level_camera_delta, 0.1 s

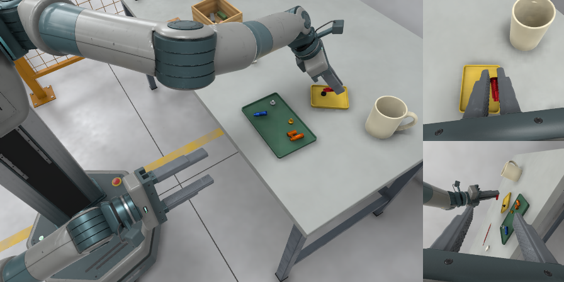R -67 609 352, 83 9 54, 8 96 -27, 70. L 302 684 641, 59 80 -3, -1 -3 -100, 14. Camera 771, -7 82 57, 100 8 0

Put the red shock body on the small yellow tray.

R500500500500500500500 L521527523503494500486
